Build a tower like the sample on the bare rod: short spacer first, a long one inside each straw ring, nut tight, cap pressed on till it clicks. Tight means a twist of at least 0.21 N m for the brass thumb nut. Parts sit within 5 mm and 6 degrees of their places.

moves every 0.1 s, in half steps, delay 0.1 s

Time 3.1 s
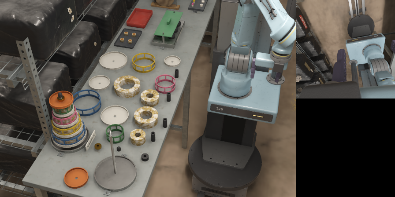C542 R605738525500600500405500530072e595692605

hold
B503500500
B511500500
B522500500
B532500500
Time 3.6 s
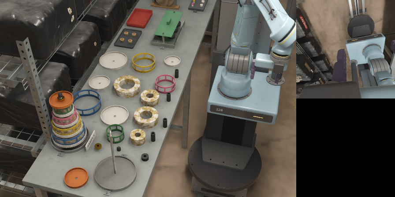C542 R604737522500600500405500530072e594692604

B541500500
B549500500
B556500500
B560500499
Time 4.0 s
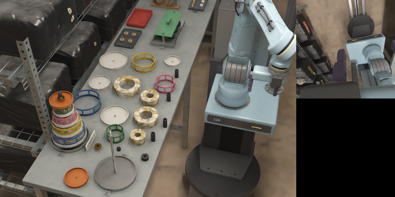C542 R598738504500600500405500530072e589692587

B563500499
B564500500
B563500500
B559500500
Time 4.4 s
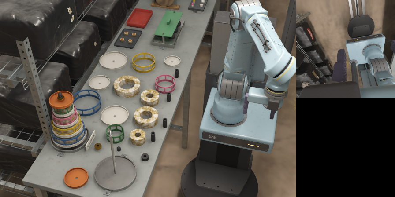C542 R589738477500600500405500530072e581692561

B555500500
B550500500
B542501499
B533501499
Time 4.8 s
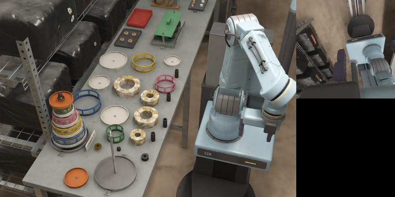C542 R582738454500600500405500530072e573692537

B523499500
B512499500
hold
B499501495
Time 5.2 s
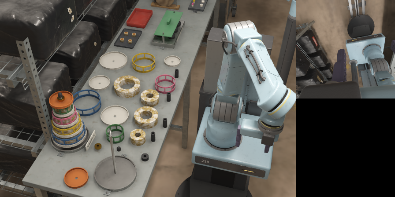C542 R579738446500600500405500530072e570692526

B499500488
B500499480
B501500474
B501501468
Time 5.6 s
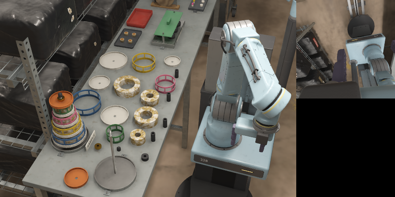C542 R574738446500600500406500535072e569692527

B501500462
B500500455
B500500450
B500500445
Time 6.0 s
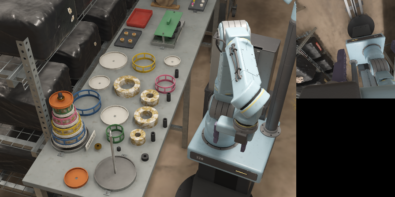C542 R560738447500600500411500546072e565692528

B500500441
B500500436
B500500431
B500500427
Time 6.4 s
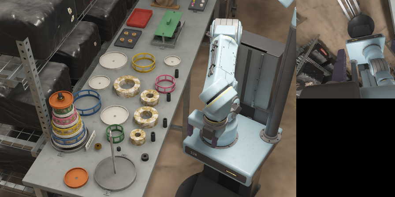C542 R539738453500600500421500562072e559692531

B500500424
B500500422
B500500419
B500500419
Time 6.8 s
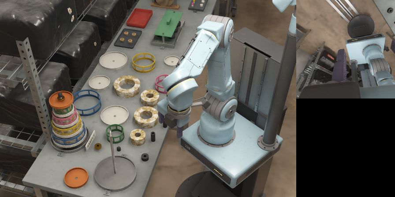C542 R514738465500600500438500579072e552692536

B500500418
B500500418
B500500417
B500500417
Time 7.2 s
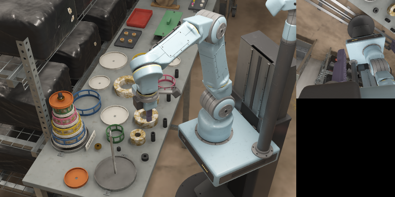C542 R491738483500600500460500592072e546692543

B500500419
B500500420
B500500422
B500500426
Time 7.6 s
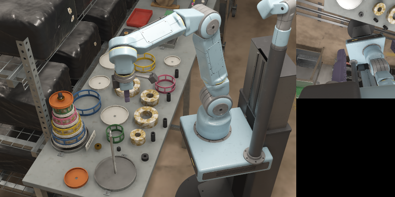C542 R474738507500600500484500599072e542692551

B500500430
B500500433
B500500437
B500500442
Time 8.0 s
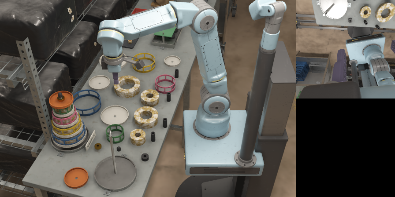C542 R465738530500600500505500600072e540692559

B500500448
B500500453
B500500458
B500500464
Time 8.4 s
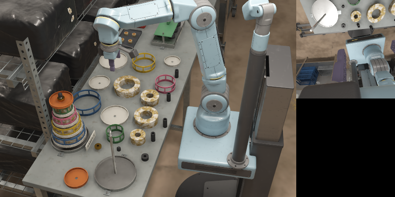C542 R461738548500600500521500598072e540692565

B500500471
B500500477
B500500484
B500500491
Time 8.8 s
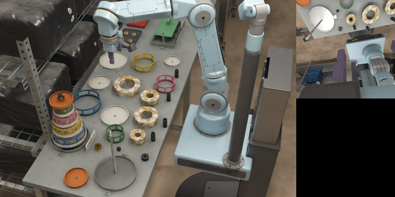C542 R460738558500600500529500596072e541692568

hold
hold
R502508499
R503520496
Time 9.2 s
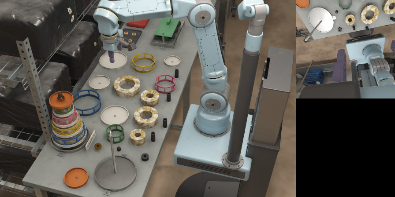C542 R460738559500600500530500595072e541692569

R505546493498504496500
R507574492497508490471
R509594491494514485500
R511604487492516481500
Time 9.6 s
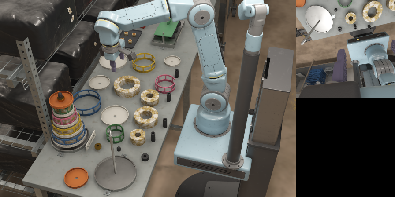C542 R462750557505600498534500594069e540692569

R514604484492516481500
R515604481492518481500
R517606480491518482500
R516604478491518482500
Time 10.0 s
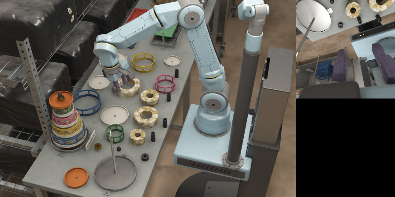C542 R465774554518598490546500589043e531695571

R518602475489516483500
R522600473489516483500
R524600469489518483500
R526598464489518483500
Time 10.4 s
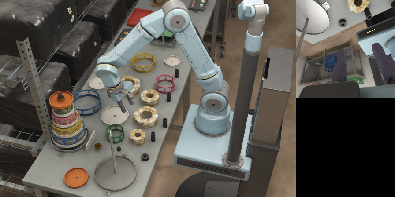C542 R469797548529593479558500582043e519700573

R529594460487516484500
R531594456485518485500
R533586451486518487500
R535578450488516486500
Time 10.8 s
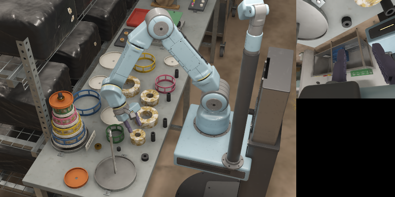C542 R475818539536587466568500573043e505708575

R529560457491512491500e449542511
R522542468494506494500e465532507
R514520484496502497500
R503506494
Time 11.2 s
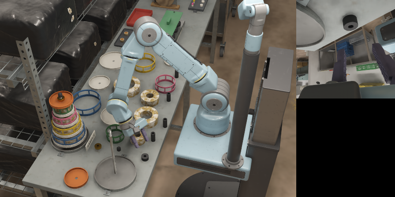C542 R481830530539582458573500568043e493717576

hold
hold
R506518490
R513536482502502499500
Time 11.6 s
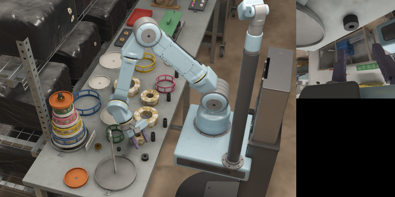C542 R482830530539582458573500568043e493718576

R514548479
R510550485501500502500
R506542494501500502500
R502530499
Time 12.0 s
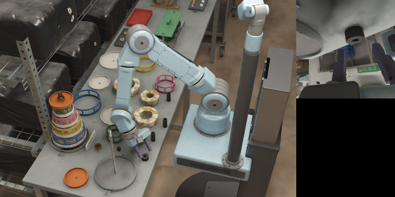C542 R484841526539582458574500568043e486724574

R501524502
R502520504
R504512503
hold
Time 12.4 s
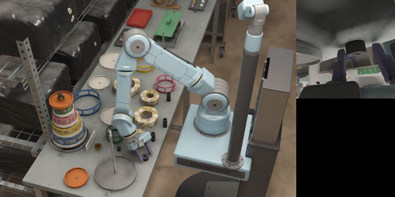C542 R485846526538582458574500567043e482729574

R500500500
hold
R500500500500500500482
hold
hold
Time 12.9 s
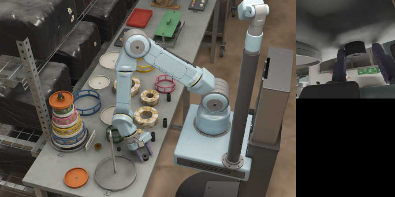C542 R485846526538582458574500567040e482729575

hold
hold
hold
R500496500
R497476499500500500490
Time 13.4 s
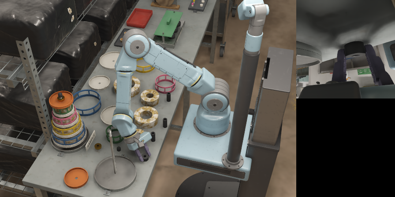C542 R485846526538582458574500567031e482729575

R497452499
R492426498500504500500
R484408495500508500500
R475400491500510500500
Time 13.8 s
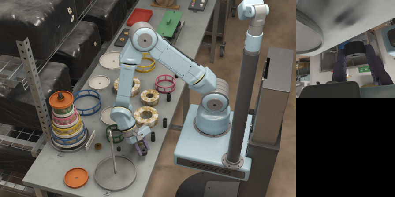C542 R483833526537582457575500566031e489721574

R466400487499512498500
R458402484499512498500
R455406483500510500500
R449406482498510501500
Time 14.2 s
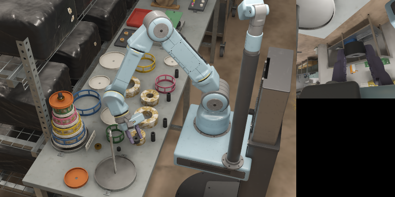C542 R476811523534582455581499559031e503709572

R447410481498512501500
R442412481500512500500
R439416478500512500500
R434422478500512500500
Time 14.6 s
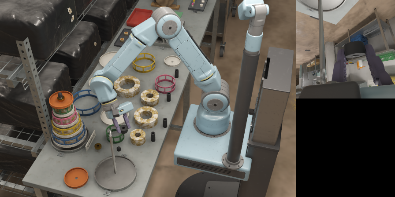C542 R464791519530583452586500552031e511704569

R437430479500510500500
R445446482
R461468487498504501500
R477486492
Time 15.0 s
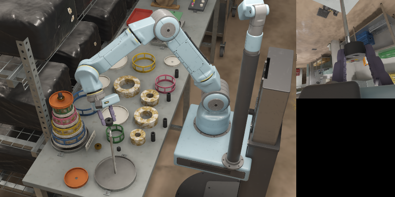C542 R451778515527583450588499547031e509705567

hold
R498500501
hold
hold
hold
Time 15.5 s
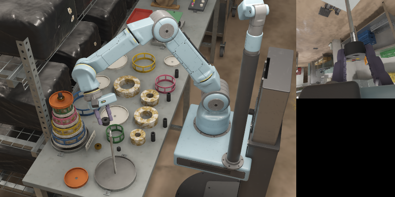C542 R450777514526582450589500546031e507706567

R506500490
R515502474
R520504465
R517506468499498498500
R510508481
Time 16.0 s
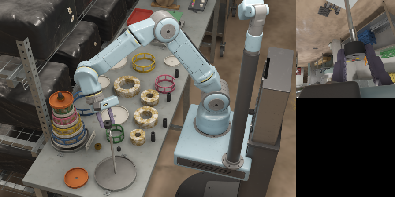C542 R452777510526582450589500546031e508705565

R505510493
R504512498
R500514500
R500524500
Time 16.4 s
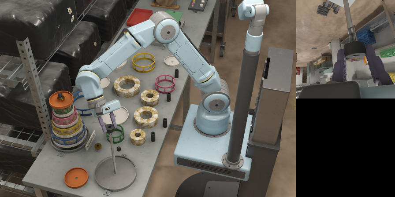C542 R454779507527582450588500547031e508706564

R500538500
R500552500
R498566501
R500574500
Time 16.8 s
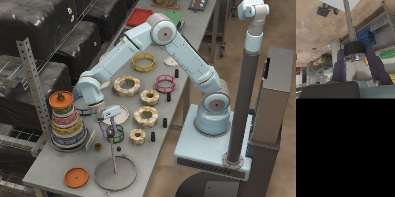C542 R454787507527582450588500547031e505708564

R500576500
R500574500
R500576500
R498576501
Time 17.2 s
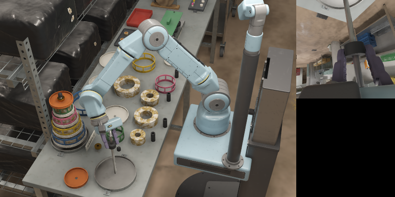C542 R454804507527582449588500547031e497713564

R500576500
R500574500
R500576500
R501574502
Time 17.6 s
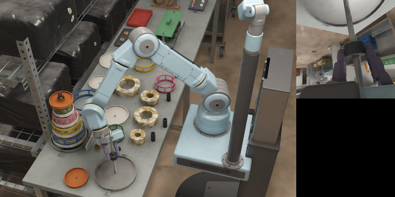C542 R454821507527582449588500547031e489722563

R500574500
R500568500
R500556500
R500542500
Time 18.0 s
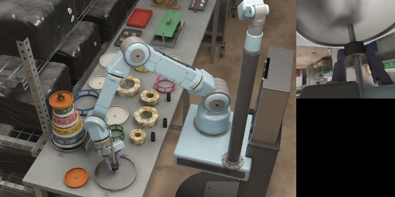C542 R454837507527582449588500547031e480731563

R500528500
R500514500
R501506502
hold
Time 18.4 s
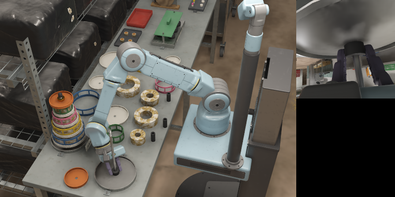C542 R454844507527582449588500547031e477736563

hold
hold
R499500498500500500510
R496500497500500500507
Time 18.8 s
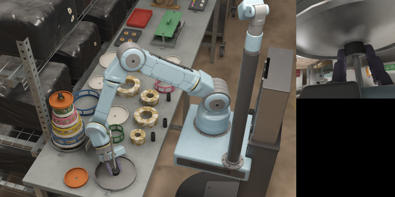C542 R454844507527582450588500547031e477736563

R496500497
hold
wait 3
R493484517
R486468537500502500476
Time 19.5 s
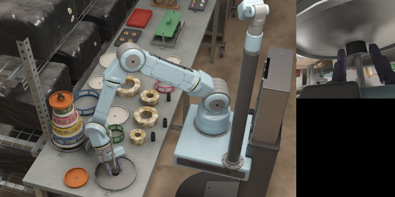C542 R453844507527582450588500547038e477737562

R484460563501510502500
R483462584504518503500
R488466597505522502500
R493472601505522502500
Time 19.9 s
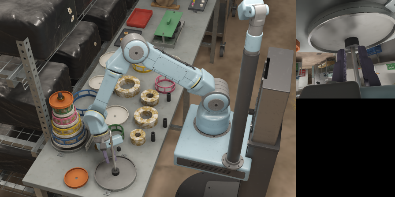C542 R450836520522583449592500540015e482729570

R496480604504522503500
R499484605503522501500
R499486605504522500500
R500488606507522501500
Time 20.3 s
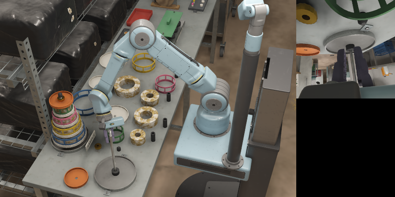C542 R449831543512585448597500524014e489722582

R503490607505522502500
R502492606504522500500
R503492607504522500500
R503492607506522499500
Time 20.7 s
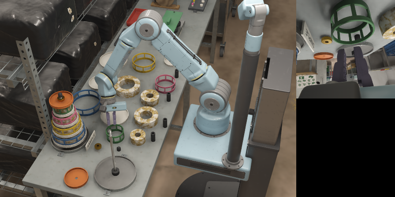C542 R449829566503587450600500507014e495719591

R504494609506522499500
R503494607504522500500e523498544
R504496606504522500500e521500543
R504496606506522499500e518504538
